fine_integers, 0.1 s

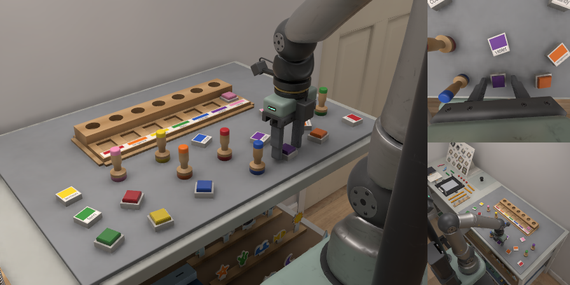R 290 -55 889, 0 0 -100, 10 -100 0, 54. Camera -229 556 1371, 67 -54 -51, -64 -77 -1
28966,-5516,88910,-31369,-1521,36,5393

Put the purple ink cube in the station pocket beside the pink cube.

29020,-5532,88879,-31369,-1528,39,2193
